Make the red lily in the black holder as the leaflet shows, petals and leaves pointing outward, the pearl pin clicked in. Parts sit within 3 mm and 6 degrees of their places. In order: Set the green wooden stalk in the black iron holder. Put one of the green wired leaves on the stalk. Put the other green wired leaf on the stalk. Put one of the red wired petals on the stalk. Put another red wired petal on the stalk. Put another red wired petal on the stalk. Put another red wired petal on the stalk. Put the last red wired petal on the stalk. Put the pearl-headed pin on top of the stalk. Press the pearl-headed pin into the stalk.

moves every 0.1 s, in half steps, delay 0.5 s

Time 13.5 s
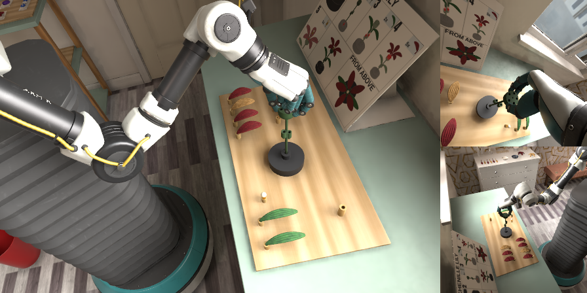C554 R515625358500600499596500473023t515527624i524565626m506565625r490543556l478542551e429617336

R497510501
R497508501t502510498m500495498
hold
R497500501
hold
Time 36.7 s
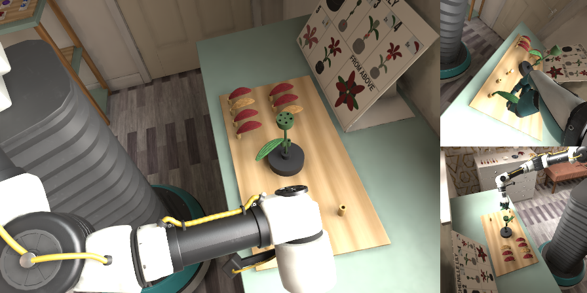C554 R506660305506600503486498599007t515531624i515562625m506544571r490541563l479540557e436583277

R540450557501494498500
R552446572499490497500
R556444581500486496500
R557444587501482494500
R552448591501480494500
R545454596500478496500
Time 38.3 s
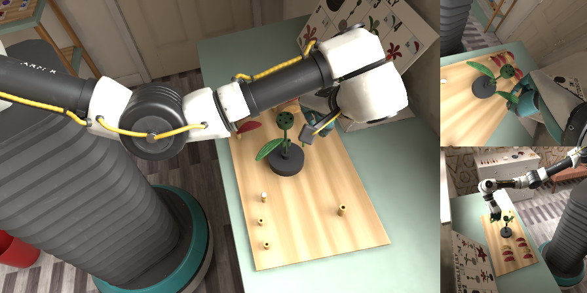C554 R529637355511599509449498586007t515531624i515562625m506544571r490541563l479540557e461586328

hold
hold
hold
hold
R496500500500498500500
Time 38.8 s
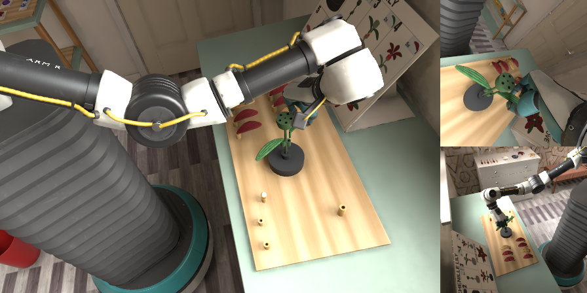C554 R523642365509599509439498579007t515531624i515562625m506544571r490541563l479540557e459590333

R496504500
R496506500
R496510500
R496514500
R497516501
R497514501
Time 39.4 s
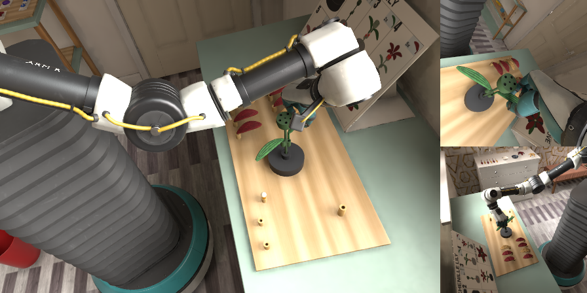C554 R523643364509599509439498579007t515531624i515562625m506544571r490541563l479540557e458590333

R497510501
hold
hold
hold
hold
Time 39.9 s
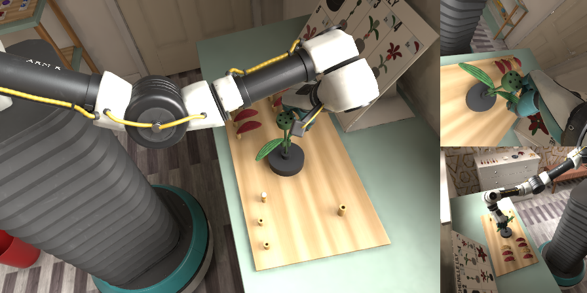C554 R523647364508599509438498579007t515531624i515562625m506544571r490541563l479540557e459590334

hold
Rt500501500i500498500
Rt501500500i500499500
Rt500498500i500502500
Rt500498500i500503500
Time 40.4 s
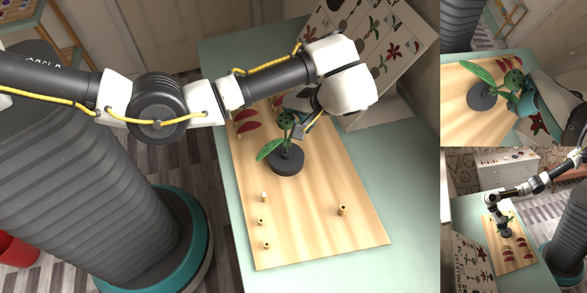C554 R523649364509599509438498579007t515531624i515562625m506544571r490541563l479540557e459589335

hold
Rt500499500m500500501r500500501l500500501
Rt500499500m500500502r500500502
Rt500499500l500500502
Rm500500502r500500502
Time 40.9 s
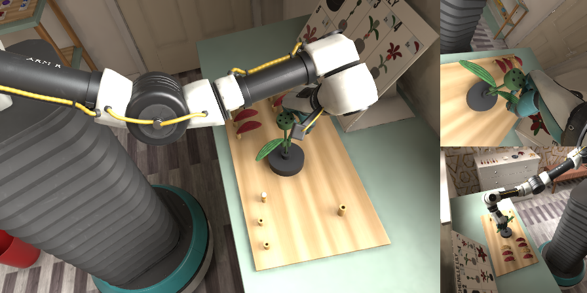C554 R523649364509599509438498579009t515530624i515563625m506544571r490541563l479540557e459589335

Rt500499500l500499501
Rl500499501
R496494502t500496500i500504500
R498480508500502500500
R502464520500504500500
R499456547500514500500
R494462578500524500500
R485490604500532500500
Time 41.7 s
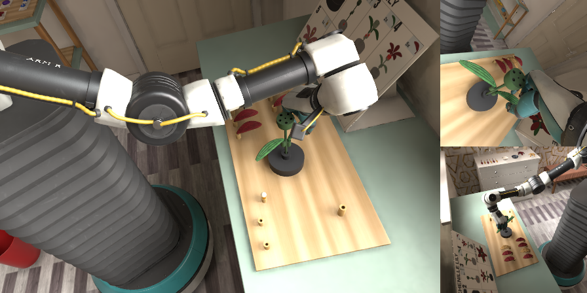C554 R523649364509599509438498579012t515528624i515566626m507544574r490541566l479539559e459589335

R480520612501534498500
R476542615501534498500
R475552609503532499500
R476554600503528499500
R475550586504524498500
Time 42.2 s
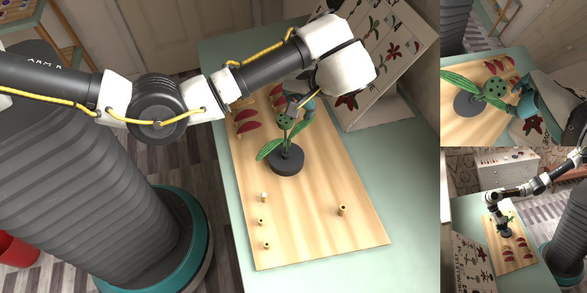C554 R523642373509599508446498584017t515524624i515569626m507544574r490541566l479539560e457592337

R479542572502520497500
R482536557502516497500
R486526538501512498500
R488520523501508498500
R494510510
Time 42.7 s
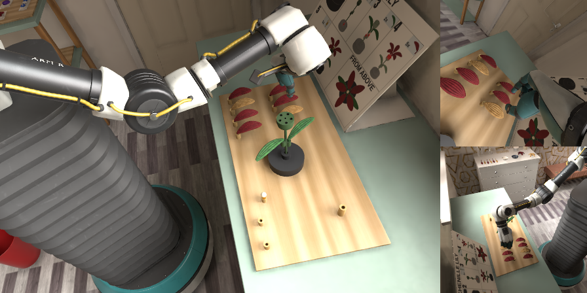C554 R519652401511599506471497596017t515524624i515570626m507544574r490541566l479539560e448600351

hold
hold
hold
R497496501
hold
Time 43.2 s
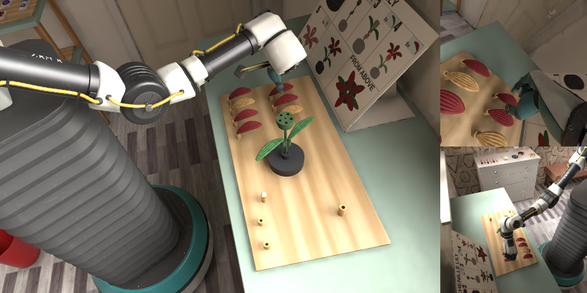C554 R515661414513599506484496599017t515524624i515570626m507544574r490541566l479539560e443602358

hold
R497506501498500499500
R497516501498500496500
R496520500
R497516501
R497508501
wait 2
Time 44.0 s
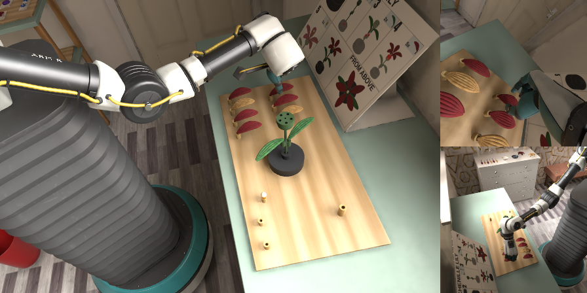C554 R515663414514599505485497599017t515524624i515570626m507544574r490541566l479539560e443602359

Rt501505500i500495500
Rt501503500i500496499m500500499l500500499
Rt500504500i500496499m499500500l501500500
Ri500497499l500500499
Rm500500499r500500498
Rm500500497l500501498
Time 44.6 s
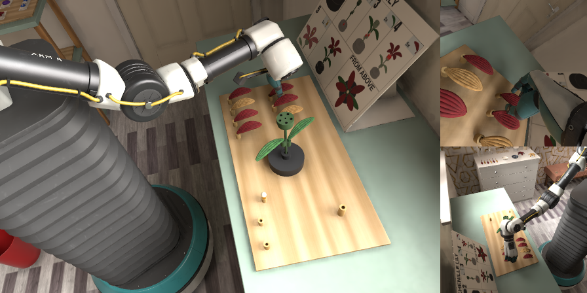C554 R515666414515599505484497599017t515524624i515569626m507544574r490541566l479539560e443602360

Rr500500498
Rm500500498
Rl500500499
hold
R497490501
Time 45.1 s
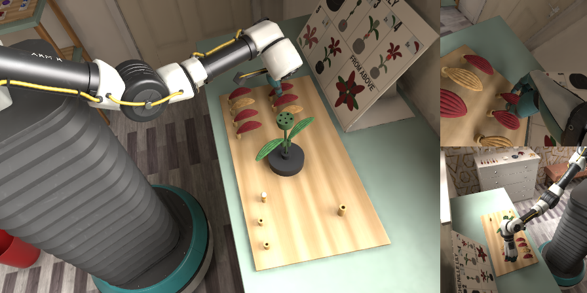C554 R515666414515599505484497599012t515527624i515566625m506544573r490541565l478539559e443602360

R497478501
R497468501
R498464499
R498472499
R497482501
hold
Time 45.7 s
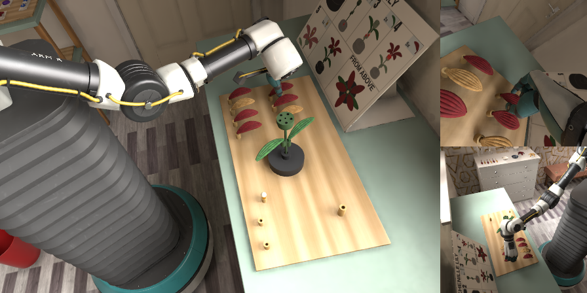C554 R515665414515599505484497599013t515527624i515566625m506544571r490540563l478540557e443602360

R497496501
Rt501503499i500498500r500500499
R498494499500502500500
R498482492500508500500
R500468481500514500500
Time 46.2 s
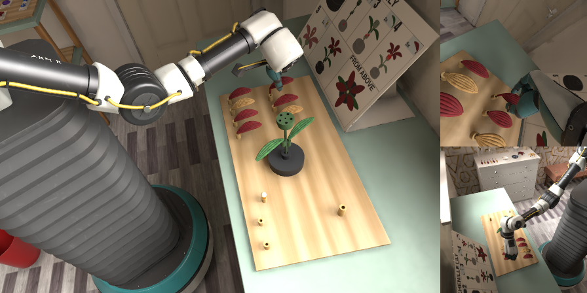C554 R515660414515599505485497599013t515527624i515566625m506544571r490540563l478540557e442603359

R503454464500528500500
R504446451499540502500
R504442439501550503500
R504438432499558502500
R502436428498562503500
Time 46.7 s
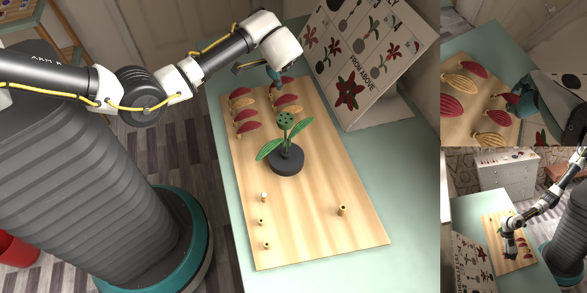C554 R515658413515599505488497599012t515528624i515566625m506544570r490540562l478540557e441604358

R500436427496562502500
R501436423496564502500
R497438421496566502500
R496438418494568501500
R494440414494568501500
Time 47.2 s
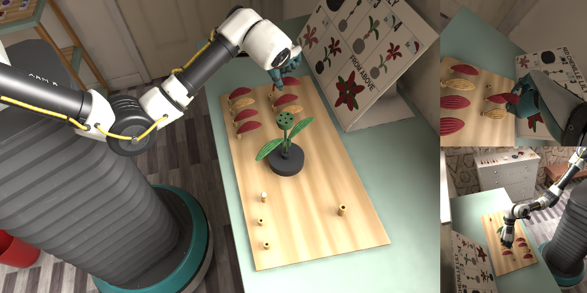C554 R517645399514599499528497596012t515528624i515566625m506544570r490540562l478540556e435612347

R492446413496568500500
R491450412496566500500
R490456414494562499500
R490466421493556500500
R490480433496548500500
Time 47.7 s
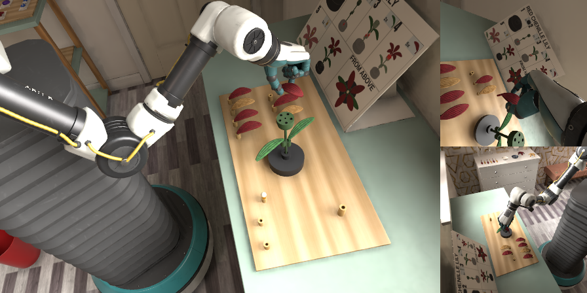C554 R517629378509599489576500565012t515528624i515566625m506544570r490540562l478540556e431616337

R492492444496538500500
R493504458497526501500
R496512476497514501500
R496510491
hold
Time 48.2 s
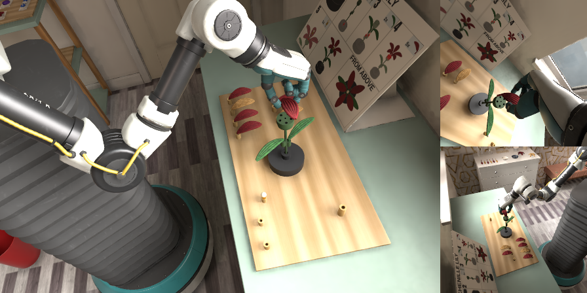C554 R514619357502599483598501517012t515528624i515566625m506544570r490540562l478540556e431615329

hold
hold
R497496501500502500500
hold
hold
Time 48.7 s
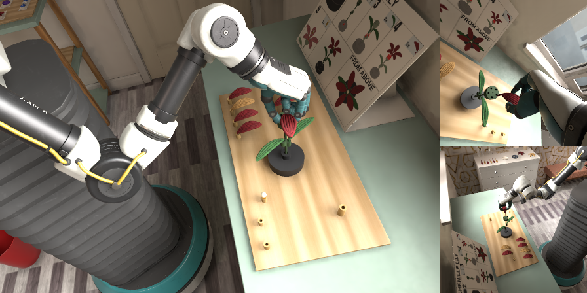C554 R514621349499598482600501501012t515528624i515566625m506544570r490540562l478540556e431615324

hold
R498500503499496497500
R498500503500494493500
R498502503498494492500
R499500502498496492500t499502500
R498504503
R496506502
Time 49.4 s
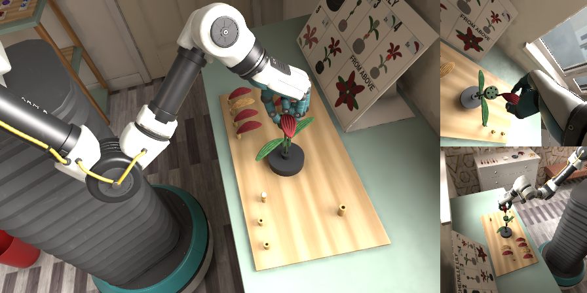C554 R513620349499598482600501500012t515528624i515566625m506544570r490540562l478540556e431615324

R499510502
R500512500
R499512502
R497512501501500498500
R497510501
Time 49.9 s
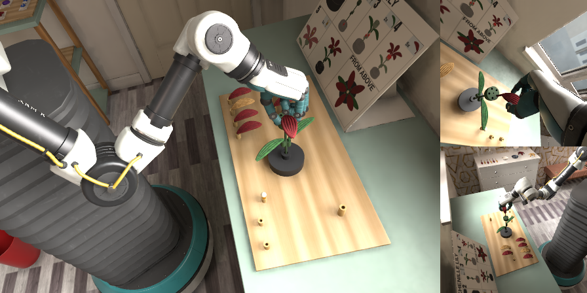C554 R514622349505598481600495504012t515528624i515566625m506544570r490540562l478540556e428617323

R497506501
hold
hold
R499498502
hold
